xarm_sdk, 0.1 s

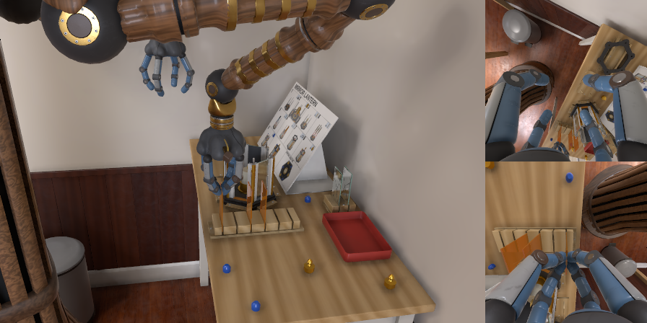R 430 -95 138, 0 0 -100, -31 95 0, 3, tips 0 -11 178, 12 1 178, 1 12 178, -11 0 178. L 511 346 301, 0 0 -100, 76 65 0, 95, tips 0 58 179, 58 1 178, 0 -57 178, -57 0 179. Camera -122 -893 694, 55 71 -44, 80 -60 3
right.set_servo_cartesian([430.4, -95.4, 138.3, -180.0, -0.2, -162.1])
right.set_gripper_position(14)
right.move_thumb(0.0, -10.7, 178.3)
right.move_index(11.9, 1.4, 178.4)
right.move_middle(0.9, 12.1, 178.1)
right.move_ring(-11.3, -0.3, 177.5)
left.set_servo_cartesian([511.3, 345.6, 301.0, -179.9, 0.2, 130.3])
left.set_gripper_position(414)
left.move_thumb(0.0, 57.7, 179.0)
left.move_index(57.8, 0.5, 178.5)
left.move_middle(0.4, -57.1, 178.5)
left.move_ring(-57.2, -0.4, 178.7)

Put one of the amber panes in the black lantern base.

right.set_servo_cartesian([430.7, -95.1, 150.3, -180.0, -0.2, -162.1])
right.set_gripper_position(0)
right.move_thumb(0.0, 3.3, 170.2)
right.move_index(-8.9, -0.6, 165.6)
right.move_middle(-0.1, -6.7, 166.2)
right.move_ring(6.9, 0.6, 165.9)
left.set_servo_cartesian([511.1, 345.5, 301.2, -179.9, 0.2, 130.3])
left.move_index(57.5, 0.4, 178.4)
left.move_middle(0.5, -56.9, 178.5)
left.move_ring(-57.1, -0.4, 178.8)
